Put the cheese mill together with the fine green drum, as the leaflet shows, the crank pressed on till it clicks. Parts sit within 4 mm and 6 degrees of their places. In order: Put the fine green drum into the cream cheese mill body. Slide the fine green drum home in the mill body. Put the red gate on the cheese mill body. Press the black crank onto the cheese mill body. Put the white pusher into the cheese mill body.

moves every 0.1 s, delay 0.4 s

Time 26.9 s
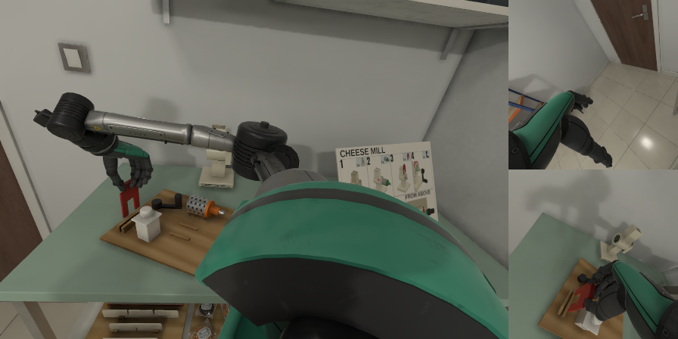C528 R429583374500600500530500595016t514530624i521571626m504549624r488556622l472558609e507543352 L393497207500600500595500470096t515512623i521394624m504394625r487393622l472396602e426511143 E427526

R544480526
R544482527t503511497i499488497
R544484528500498499500
R544484530500496499500
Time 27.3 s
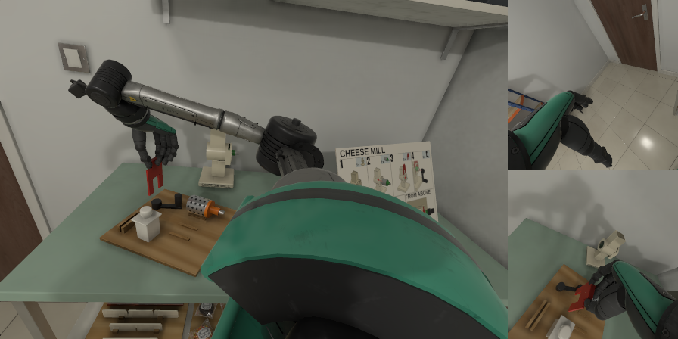C528 R444570383499600500530500595016t514530624i521571626m504549624r488556622l472557609e520540352 L393497207500600500595500470096t515512623i521394624m504394625r487393622l472396602e426511143 E427526

R543485531500495500500
R541485533501495500500
R539485535501494499500
R537485538501493499500
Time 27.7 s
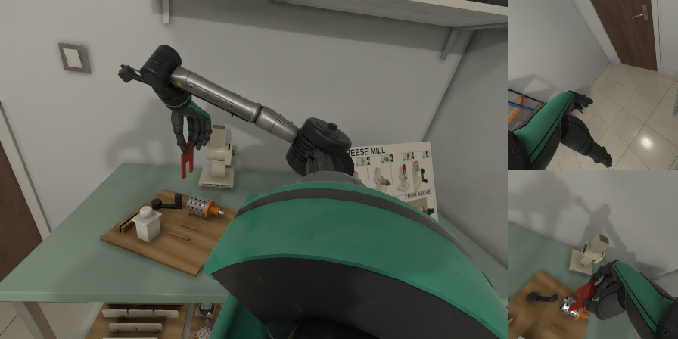C528 R463562394500600500529500596016t514529624i521571626m504549624r488556622l472557609e535540350 L393497207500600500595500470096t515512623i521394624m504394625r487393622l472396602e426511143 E427526

R532486541500493499500
R526486545500492500500
R516486548501491500500
R505488551502489499500
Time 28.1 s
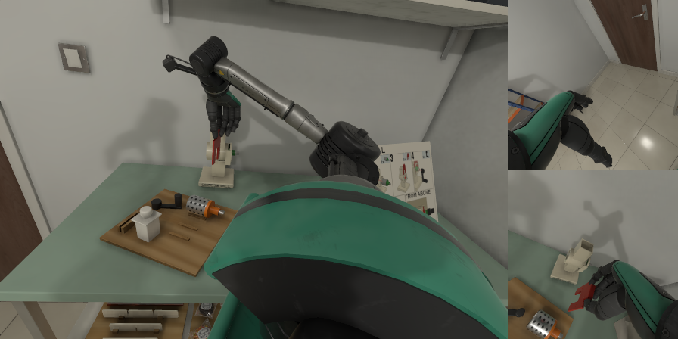C528 R480556409501600500521500598016t514529624i521571626m504549624r488556622l472557609e545540347 L393497207500600500595500470096t515512623i521394624m504394625r487393622l472396602e426511143 E427526

R492494551501488499500
R482504547501489499500e447490510
R478514537502491499500e454488504
R484519523e475495501
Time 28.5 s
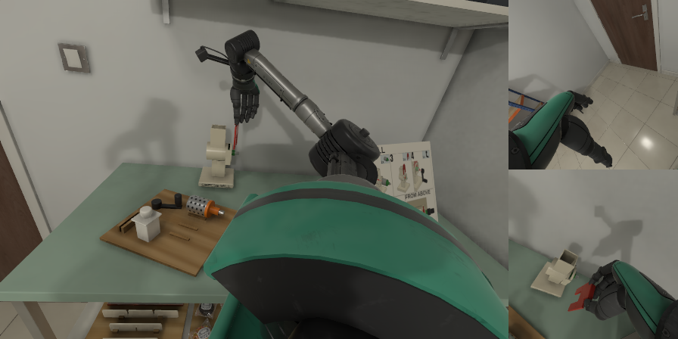C528 R492549427501600499509501600016t514529624i521571626m504549624r488556622l472557609e543539348 L393497207500600500595500470096t515512623i521394624m504394625r487393622l472396602e426511143 E427526

R493518510e492503500
R497510503t504512497e500504500
R499502501e501501500
Re501498500
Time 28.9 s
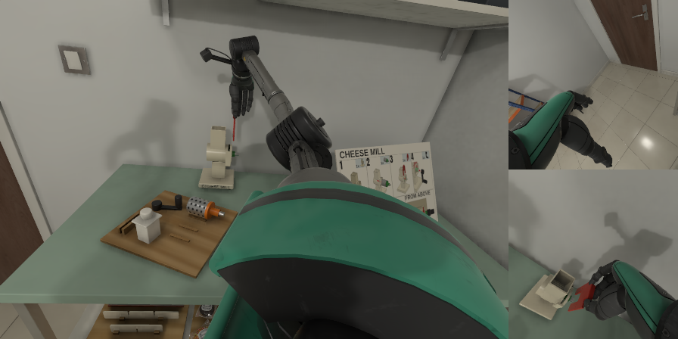C528 R487552447502600499493501600016t514529624i521571625m504549624r488556622l472557609e522536352 L392498207500600500595500470096t515512623i521394624m504394625r487393622l472396602e426511142 E427526

hold
hold
hold
hold
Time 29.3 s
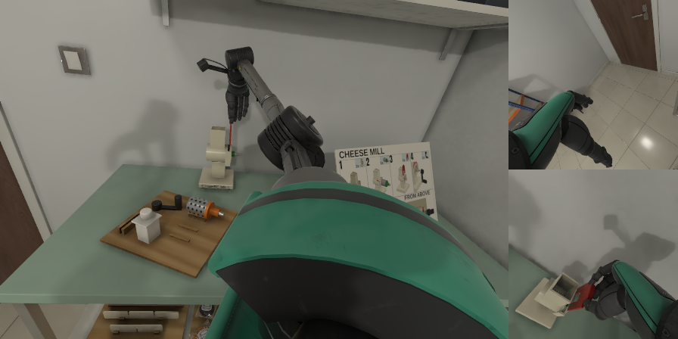C528 R485557449503600501492499600016t515529624i521571625m504549624r488556622l472557609e520537352 L392498207500600500595500470096t515512623i521394624m504394625r487393622l472396602e426511142 E427526

R499506498
R499513497t501512497
R500517498
R500518499
R500519500
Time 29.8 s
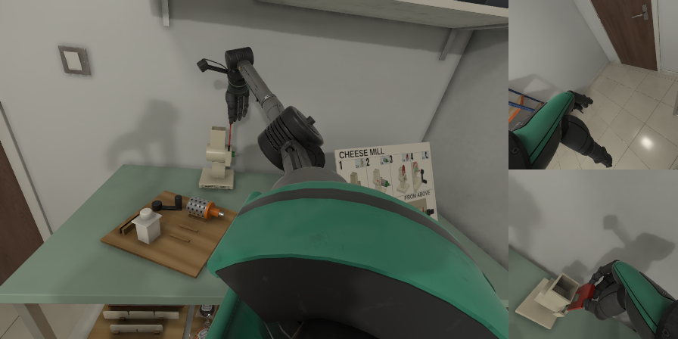C528 R484557449502600501493499600016t516529624i521571625m504549624r488556622l472557609e521537352 L392498207500600500595500470096t515512623i521394624m504394625r487393622l472396602e426511142 E427526

R500518500
R500518500
R500518500
R500517500
